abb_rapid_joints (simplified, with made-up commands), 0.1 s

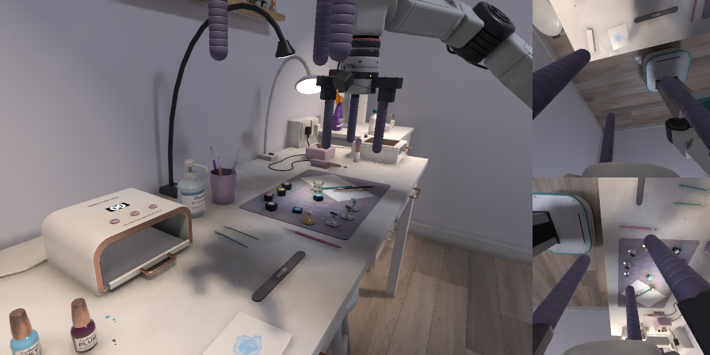R joints 131 4 75 78 97 108 -106, 530 115 228, -1 0 -100, 66 75 -1, 91. L joints 159 -16 -54 84 65 -117 -9, 494 445 371, 0 0 -100, 0 -100 0, 116. Torso joints 515. Camera 349 713 349, 50 -80 -31, -84 -54 3
T_ROB_R: MoveAbsJ [130.5,4.4,74.7,78.2,97.1,108.5,-105.7], v10, fine, tool0;
T_ROB_R: g_MoveTo 90.8;
T_ROB_L: MoveAbsJ [158.6,-15.6,-53.6,83.5,65.4,-116.5,-9.0], v10, fine, tool0;
T_ROB_L: g_MoveTo 116.0;
Set_torso [514.9];

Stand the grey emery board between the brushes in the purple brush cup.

T_ROB_R: MoveAbsJ [128.2,1.2,74.1,75.2,96.7,106.3,-95.8], v300, fine, tool0;
T_ROB_R: g_MoveTo 86.8;
T_ROB_L: MoveAbsJ [158.6,-15.6,-53.6,83.5,65.4,-116.6,-9.0], v10, fine, tool0;
